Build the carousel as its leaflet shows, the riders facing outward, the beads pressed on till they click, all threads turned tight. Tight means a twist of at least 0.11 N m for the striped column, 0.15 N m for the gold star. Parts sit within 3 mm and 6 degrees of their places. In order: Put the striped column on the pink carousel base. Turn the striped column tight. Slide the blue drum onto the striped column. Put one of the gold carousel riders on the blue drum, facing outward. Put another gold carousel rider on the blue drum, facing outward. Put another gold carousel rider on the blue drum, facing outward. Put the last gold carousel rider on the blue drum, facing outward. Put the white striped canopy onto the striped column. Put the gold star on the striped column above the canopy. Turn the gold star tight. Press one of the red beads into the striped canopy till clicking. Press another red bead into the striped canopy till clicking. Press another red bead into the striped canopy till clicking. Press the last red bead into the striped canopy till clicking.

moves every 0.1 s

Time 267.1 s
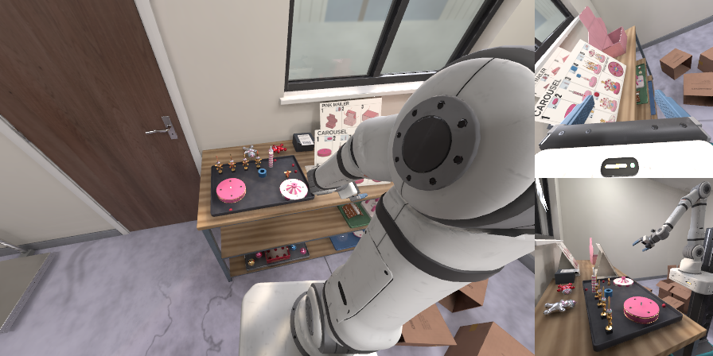C545 R576614361574548548530540413110e532516272

hold
B504500503
B513500509
B524500520
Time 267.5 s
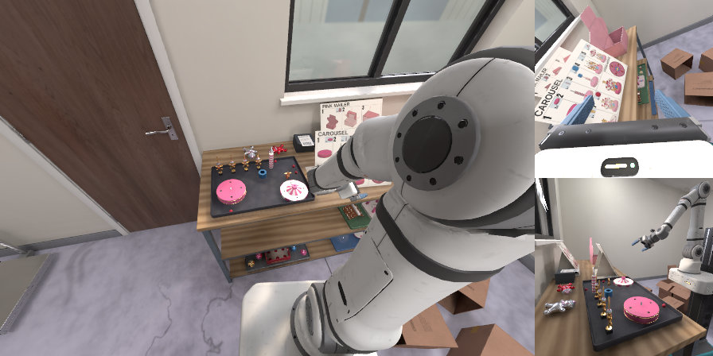C545 R576613361574548548530540414110e532516271

B535501532
R499501502 B542501541
B546502546
B545502548
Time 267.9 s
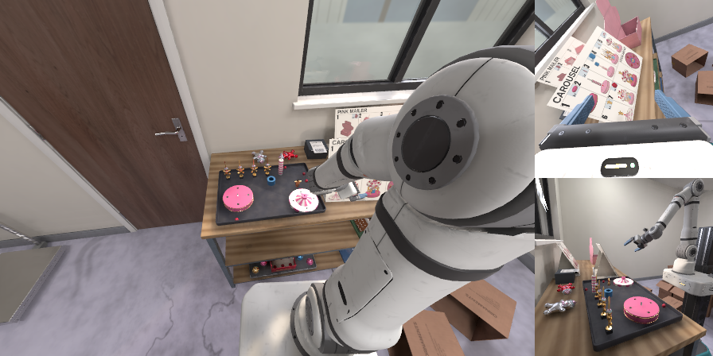C545 R576614361574548548530540413110e532516270

B539502545
B529503537
B517504525
hold
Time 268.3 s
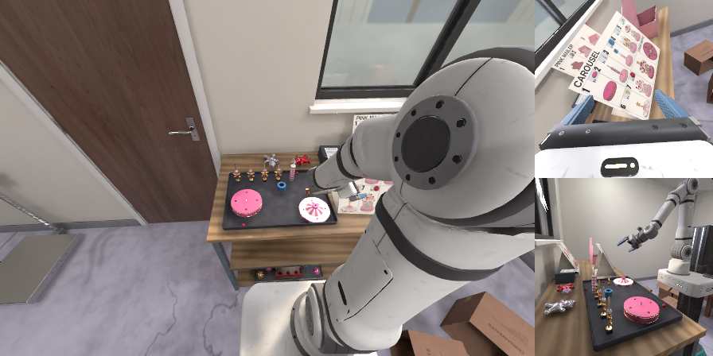C545 R576614361574548547530540413110e532516271

R501499498
hold
hold
hold
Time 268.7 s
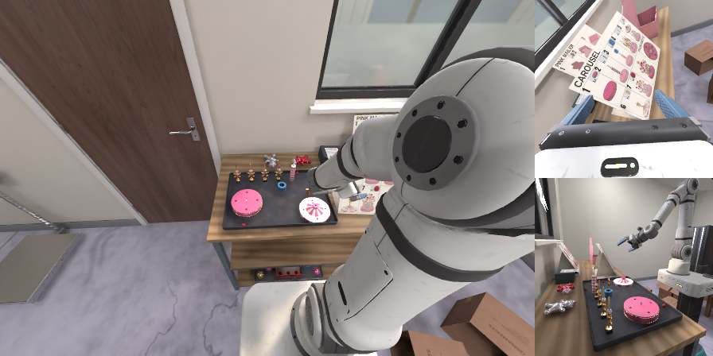C545 R576614361574548548530540413110e532516271

hold
R503495504501504500460 B500500500
R506489510503508501460
R510482517505513502460
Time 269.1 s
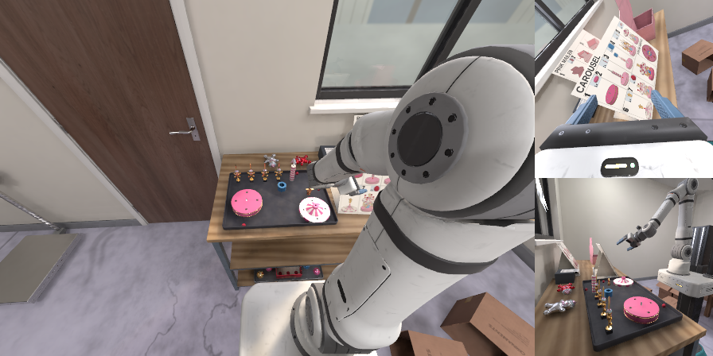C545 R578611364577547543523542413093e532516273

R512477520506518504467
R511476522506522506500
R507478523506523508500
R501482522505522510500
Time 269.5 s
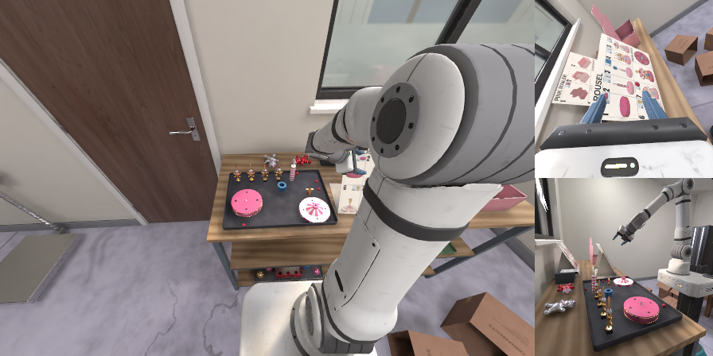C545 R582602372582552524493551414064e532517281

R496484521504521512500
R489488522503520514500
R484491523503518516500
R477494525502516519500
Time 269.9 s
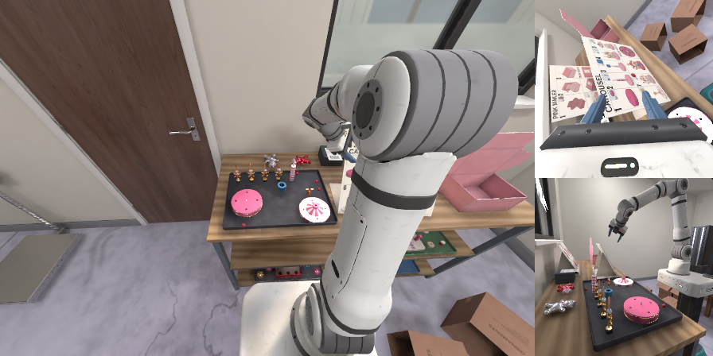C545 R577597381573568505460549423064e532520292

R472495526501514521500
R467496528501511522500
R462497530501509523500
R458496533501507525500
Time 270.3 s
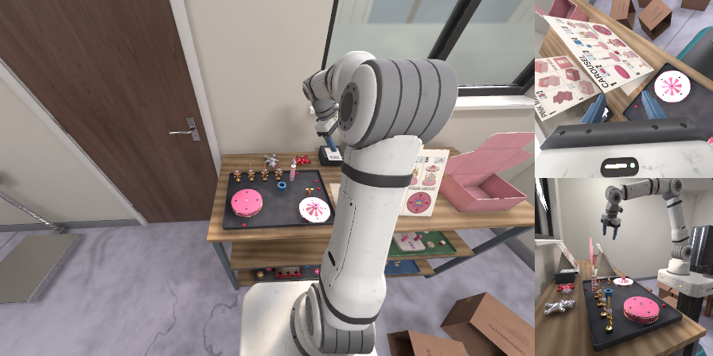C545 R563596393549587497436533431064e532524303

R454496536501504526500
R451497539501501527500
R450499540502500526500
R455505540502499523500
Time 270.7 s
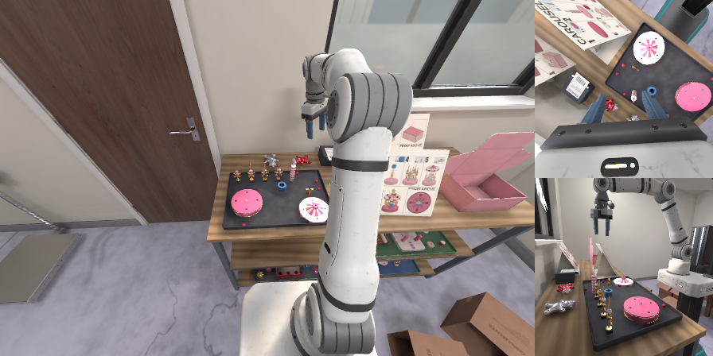C545 R543594409515599498427510433064e533530316

R464512536502498519500
R478516527502498513500
R490516516
R498510507
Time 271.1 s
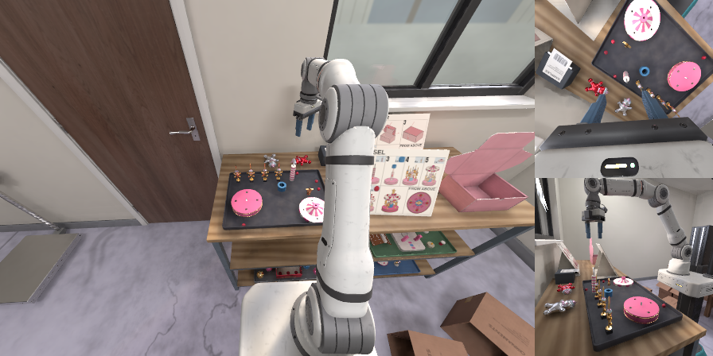C545 R535600419500600500427500431064e533537326

hold
hold
hold
hold
R495500501500499500500
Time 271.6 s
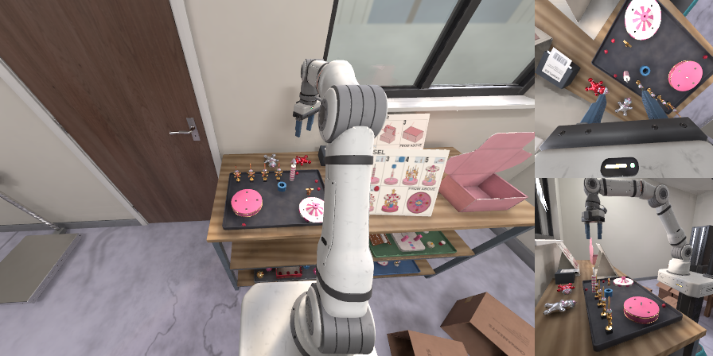C545 R535601419500600500427500431064e533537326

R489500503501498500500
R486499504501498500500
R488499504
R493499502500499500500
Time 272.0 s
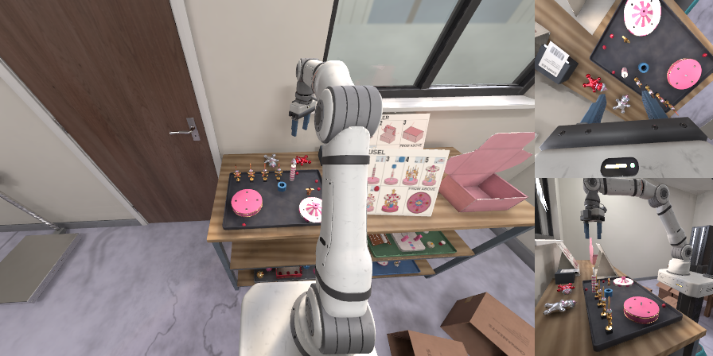C545 R531600420500600501429501430064e531538327

hold
hold
hold
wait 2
R500503500e500503500
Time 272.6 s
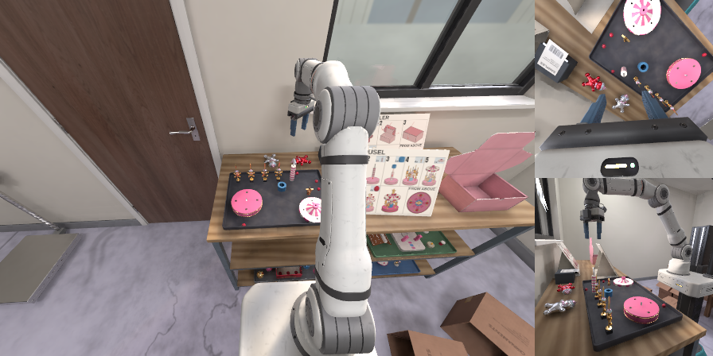C545 R530600420500600501429501429064e531538327

R500508500e500508500
R500515500e500515500
R500520500e500520500
R500525500e500522500
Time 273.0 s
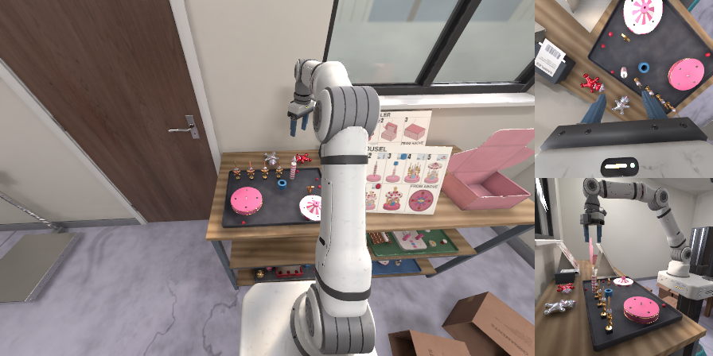C545 R530601421500600501429501429064e531538327

R500527500e500522500
R500525499e500521500
R500522499e500521499
R500520500e500521499
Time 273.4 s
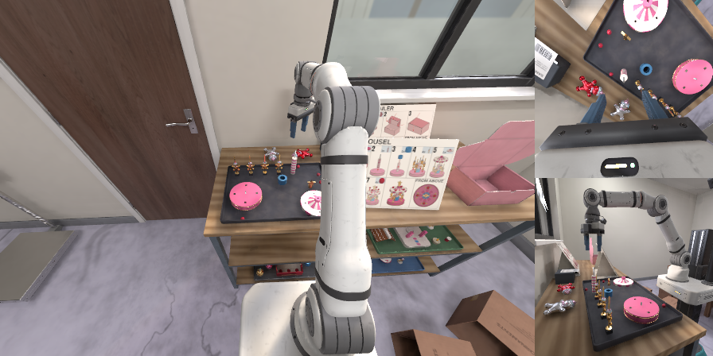C545 R530602420500600501429501429064e531538327

R500520500e500521500
R500520500e500521500
R500521500e500521500
R500520500e500521500
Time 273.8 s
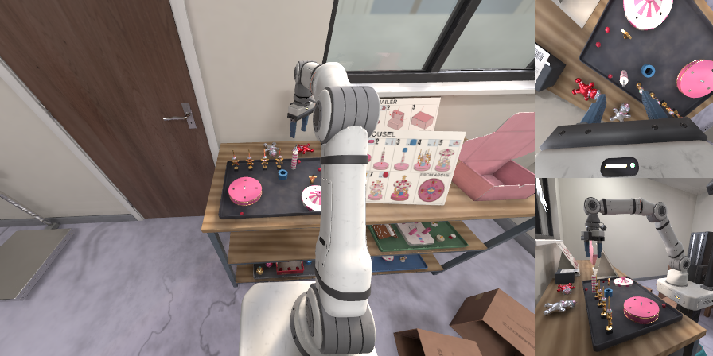C545 R530602421500600501429501429064e531538327

R500519500e500521499
R500519499e500521499
R500520499e500522499
R500522500e500523500
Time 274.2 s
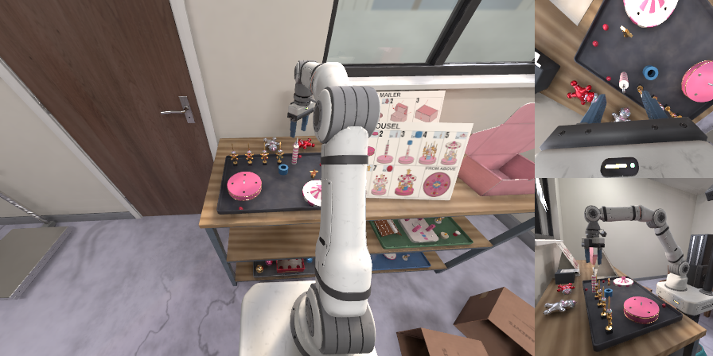C545 R530602420500600501429501429064e531538327

R500524500e500523500
R500523500e500522500
R500522500e500521500
R500519500e500521500
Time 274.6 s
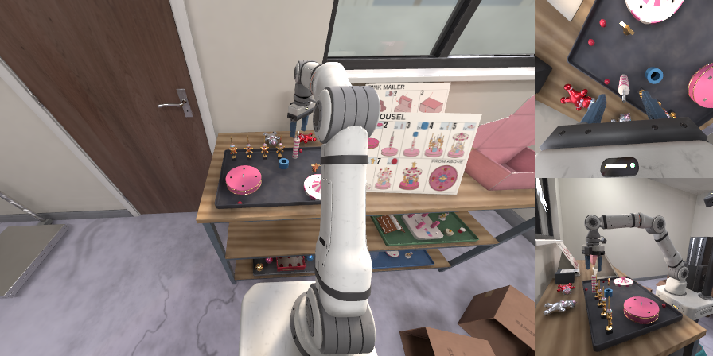C545 R530602421500600501429501429064e531538327

R501515500e500521499
R501509500e500516499
hold
hold
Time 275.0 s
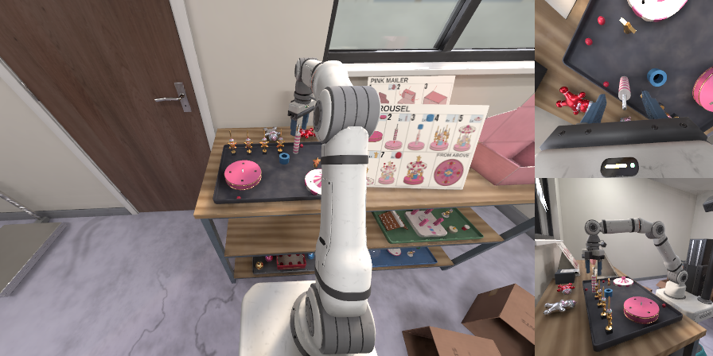C545 R530600421500600501429501429064e531538327

hold
hold
R499507500
R499514499
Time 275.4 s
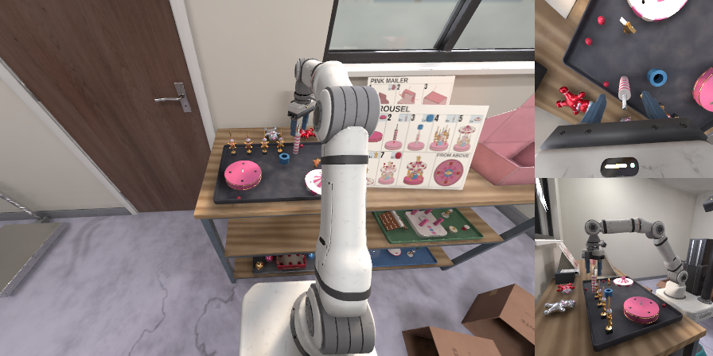C545 R530601421500600501429501429064e531538327

R499519499500501500500
R500518499
R500516500
R500514500
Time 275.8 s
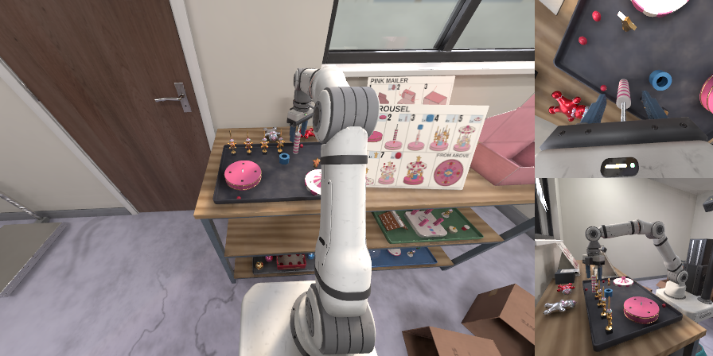C545 R530608420500600501429501430064e531538328

hold
R500503500
hold
hold
R500499499500500500460
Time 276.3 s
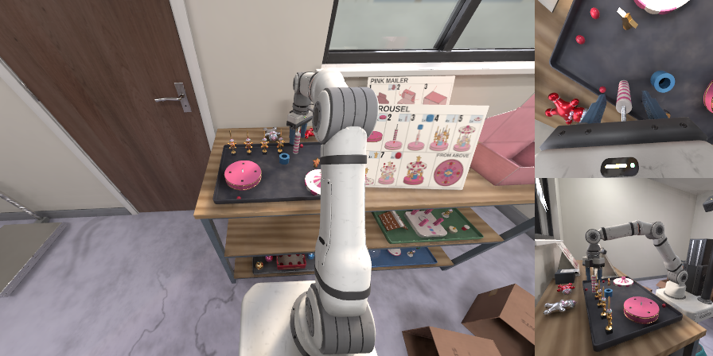C545 R530611421500600501429501430064e531539328

R500499499500500500460
R500500500500500500460
hold
R500500500500500500460
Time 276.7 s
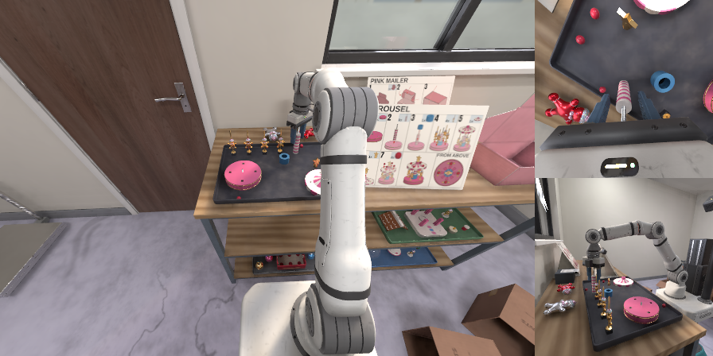C545 R530611420500600501429501430046e531539328

R500499499501500500467
hold
R500500500500500500500
hold
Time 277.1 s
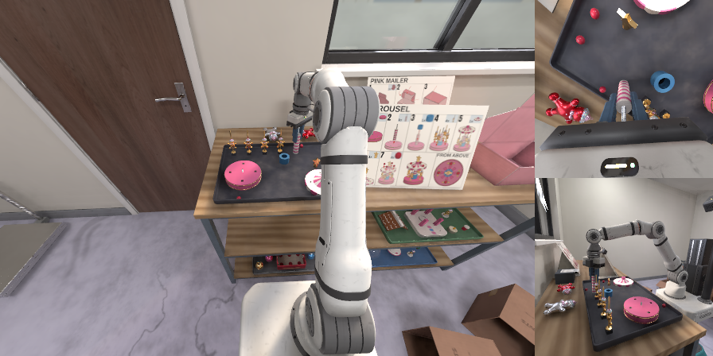C545 R530610420500600501429501430023e531538328

hold
hold
hold
R500494500
R500487500
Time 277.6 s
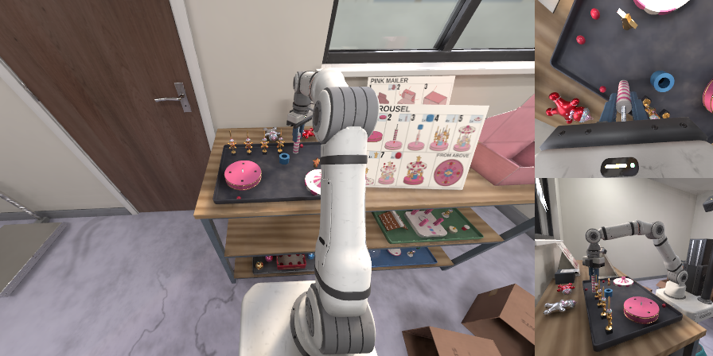C545 R530609420500600501429501430023e531539328

R500481500500499500500
R499478498500497500500
R493478492500489500500
R487479484500480500500
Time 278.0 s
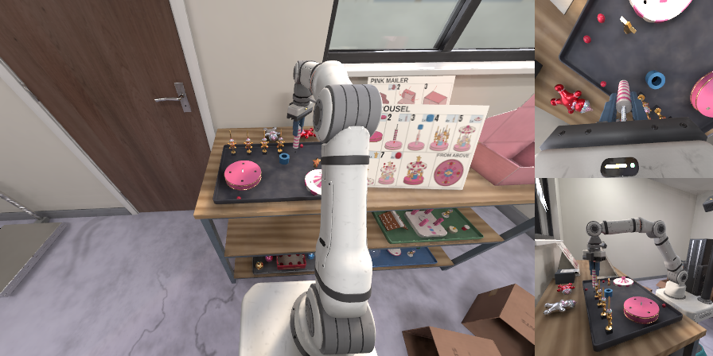C545 R528601418500600501436501423023e531537326

R479486476500469500500
R475492472500461500500
R472496469500457500500
R472497468499457500500
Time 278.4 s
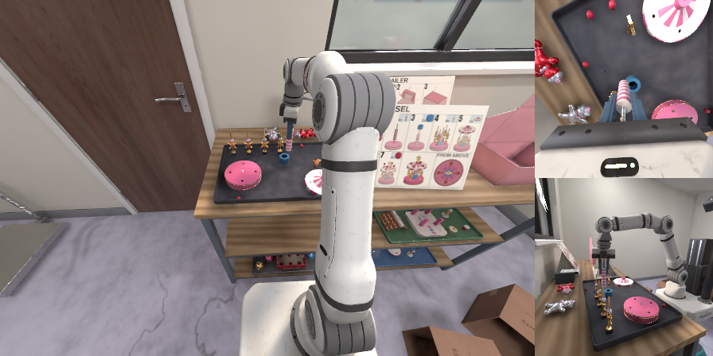C545 R518598407501600502485502401023e527530316

R471498469499457500500
R470498471500456500500
R469497472500456500500
R468497474500456500500
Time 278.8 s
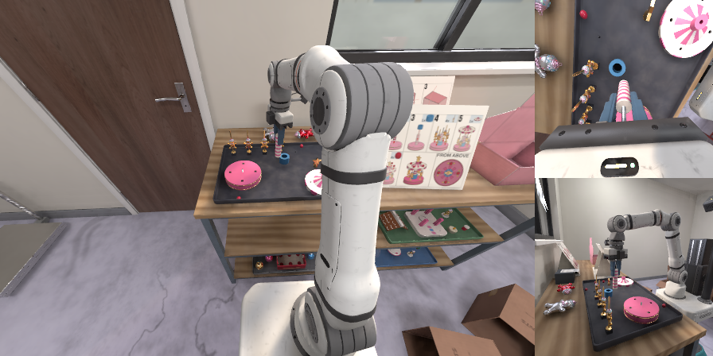C545 R506597396501600502544501410023e524525306

R466497476499456500500
R465498478499456501500
R464497480499456501500
R463498481500457501500
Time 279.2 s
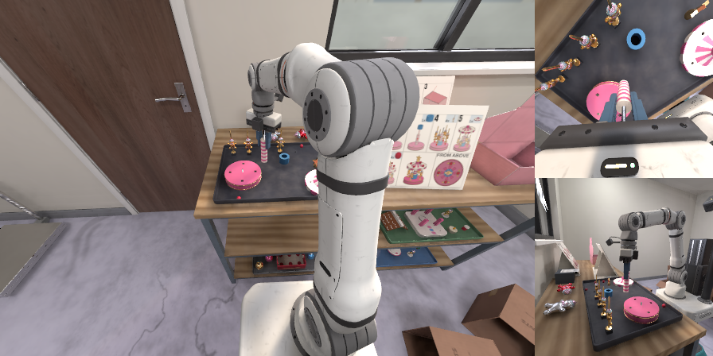C545 R491596387500600501588500452023e520523300

R461498482500457500500
R462497482500457500500
R465497484500461500500
R471499487500467501500
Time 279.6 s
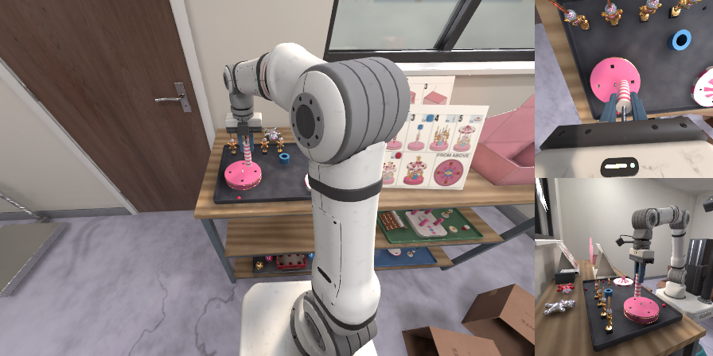C545 R477595380500600502600499507023e516522297

R480504491499477501500
R489509495499487500500
R496508498500495500500
hold
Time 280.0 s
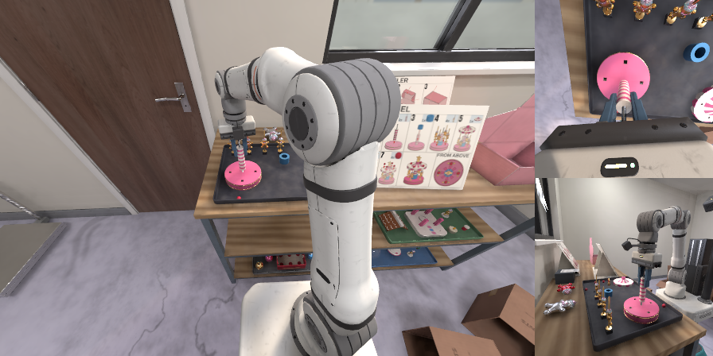C545 R472598379500600501597500524023e515523297

hold
R500500500
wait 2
R499500502
hold
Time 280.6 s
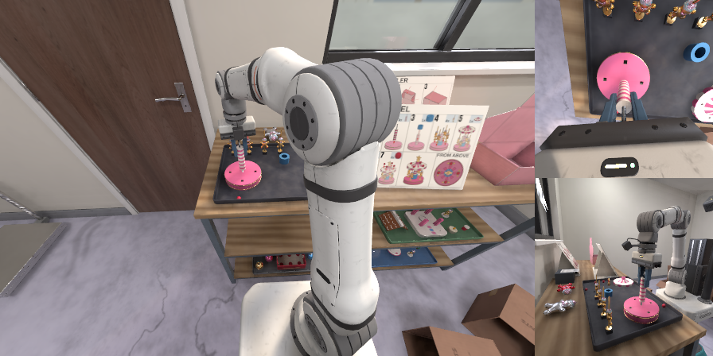C545 R472598379500600501597500524023e514523297

R499500502
hold
R500500500
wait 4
R500500500
R500501500
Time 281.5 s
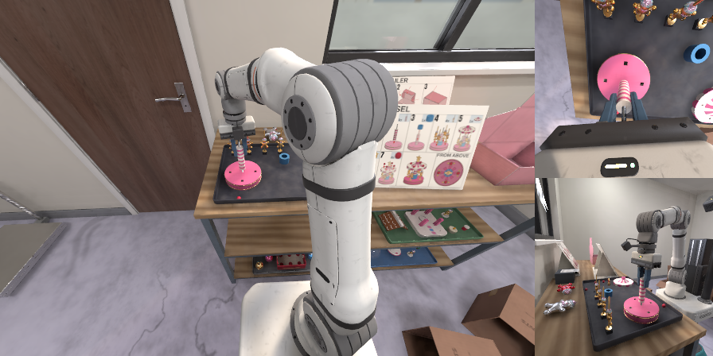C545 R472598379500600501597500524023e514523297

R500503500
R500505500
R500506500
R500506500
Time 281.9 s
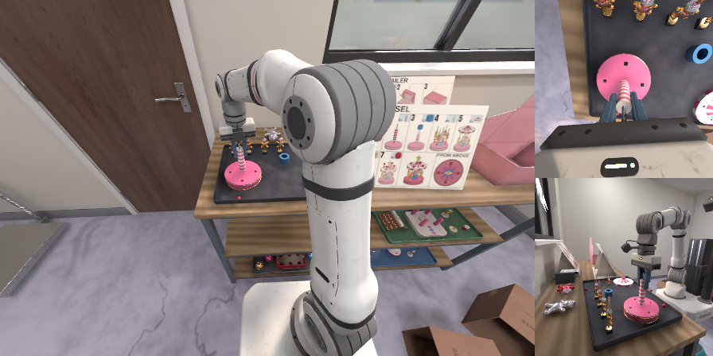C545 R472600379500600501597500524023e514523298

R500506499
R500505499
hold
R500501500
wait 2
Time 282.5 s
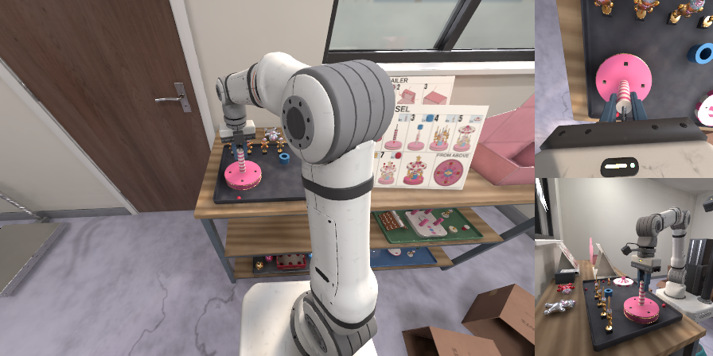C545 R472602379500600501597500524023e514523298

R500501500500524500500
R500501500500549500500
R500501500500564500500
R500501500500565500500
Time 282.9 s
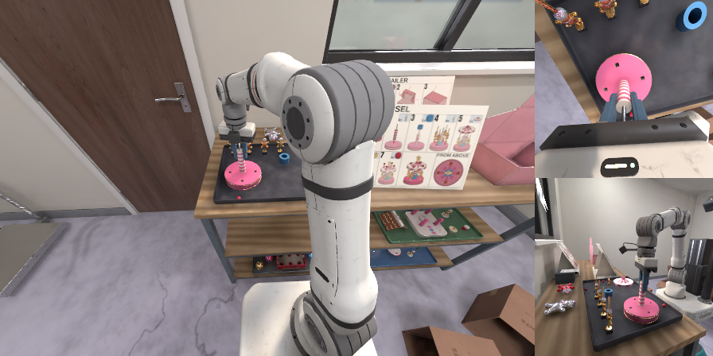C545 R472602379500600501596501471023e514523298

R500501500500565500500
R500501500500565500500
R500501500500565500500
R500501500501565500500
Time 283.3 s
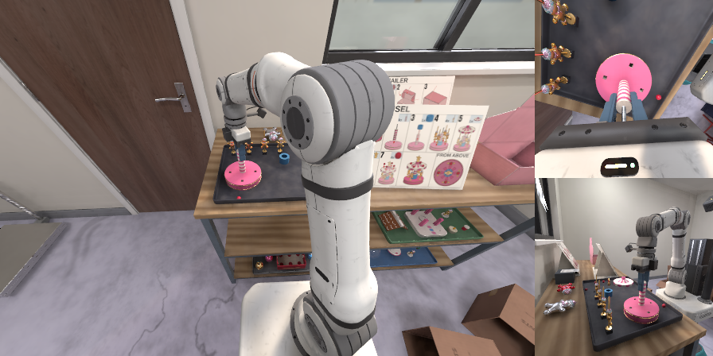C545 R472602379500600501537501407023e514523298

R500501500501565500500
R500502500501566500500
R500502500501565500500
R500502500501565500500
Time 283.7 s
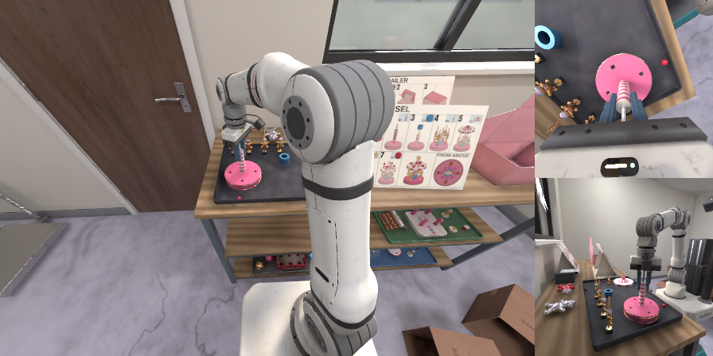C545 R472602379500600501451501413023e514523298

R500502500501565500500
R500502500501565500500
R500502500501565500500
R500502500501565500500
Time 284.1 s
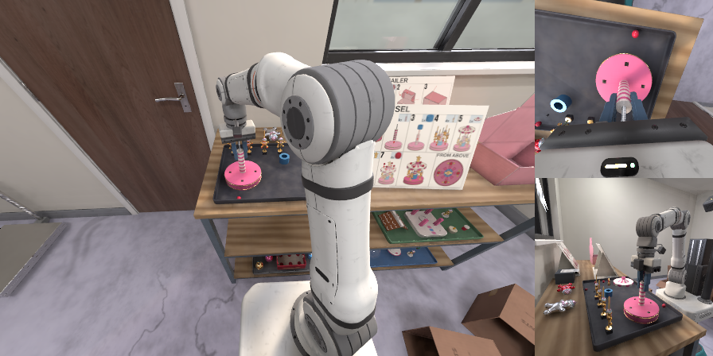C545 R472602379500600501401500484023e514523298

R500502500501565500500
R500502500501565500500
R500502500501565500500
R500502500501565500500
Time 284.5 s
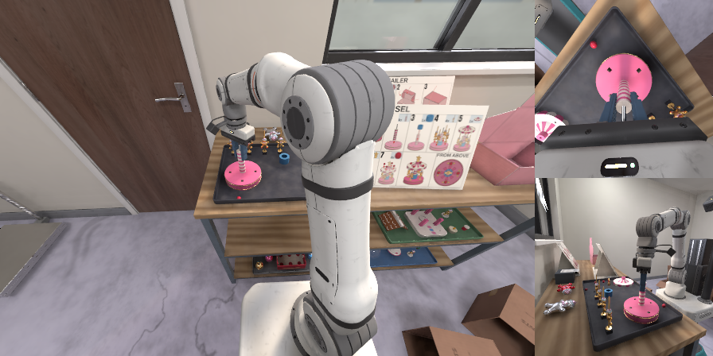C545 R472602379500600501419499559023e514523298

R500502500501565500500
R500502500501565500500
R500502500501565500500
R500502500500565500500
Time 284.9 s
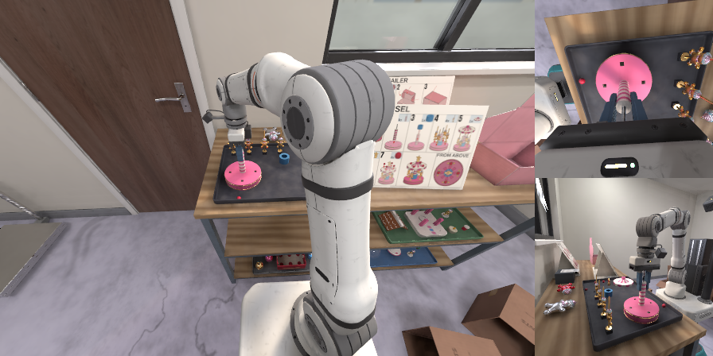C545 R472602379500600501506499600023e514523298

R500502500500565500500
R500502500500561500500
R500502500500541500500
hold
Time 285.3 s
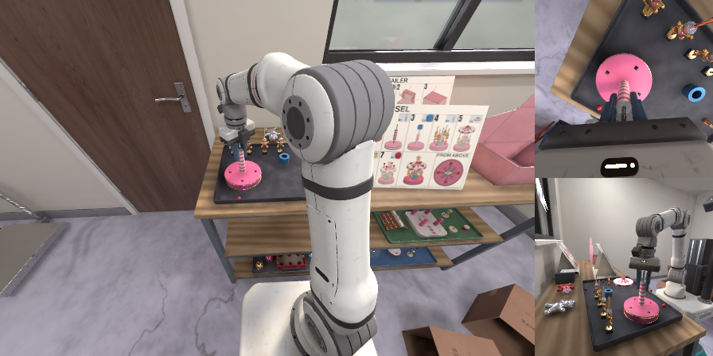C545 R472602379500600501575500567023e514523298

hold
hold
R500502500500500499511
hold
hold
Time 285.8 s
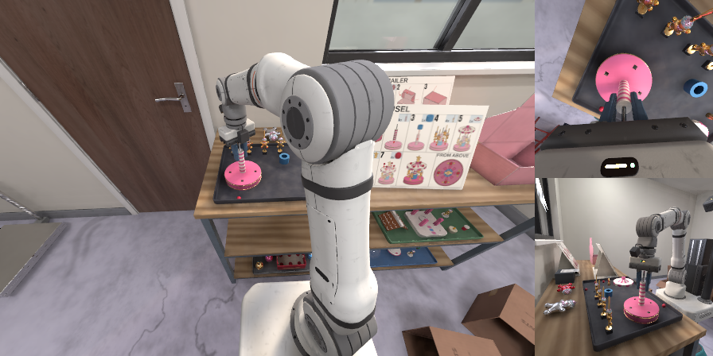C545 R472602379500600501577499564028e514523298

hold
hold
hold
R500499500500487500500
R500499500500463500500
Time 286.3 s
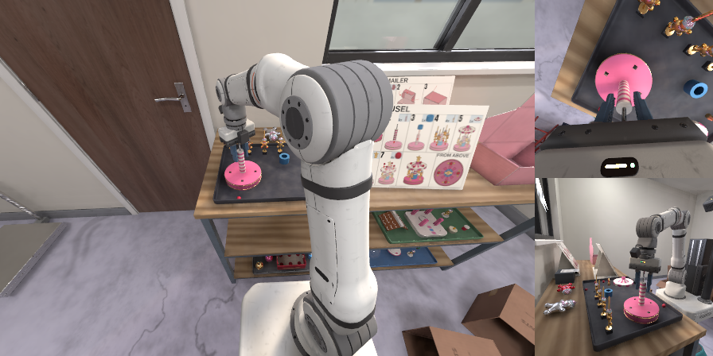C545 R472603379500600501573499568034e514523298

R500500500500444500500
R500500500500436500500
R500500500500435500500
R500500500500435500500
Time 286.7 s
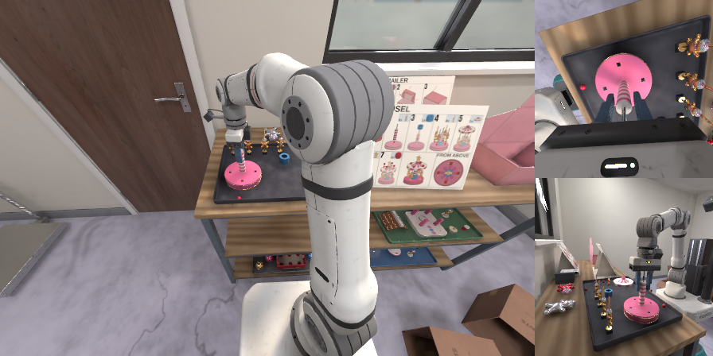C545 R472603379500600502499498600034e514523298

R500500500500436500500
R500500500499436500500
R501500500499435499500
R500500500500435499500
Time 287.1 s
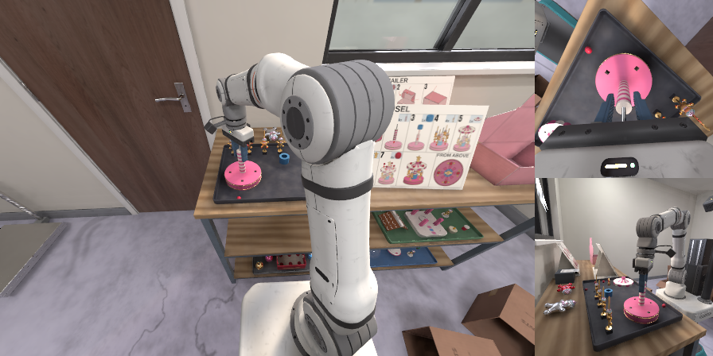C545 R472603379500600502421499561034e514523298

R500500500500435500500
R500499500500436500500
R500500500500436500500
R500500499500435500500
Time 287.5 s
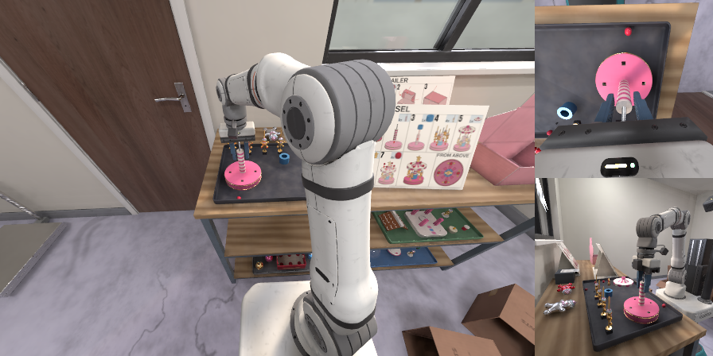C545 R472603379500600502403500477034e514523298

R500500499500435499500
R500500500500435499500
R500500500499436499500
R500500500499436500500
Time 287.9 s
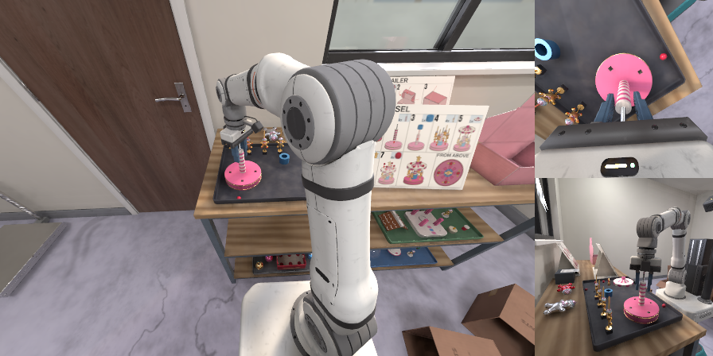C545 R472603379500600502458501409034e514523298

R500500500500435500500
R500499500500435500500
R500499500500435500500
R500500500500436500500
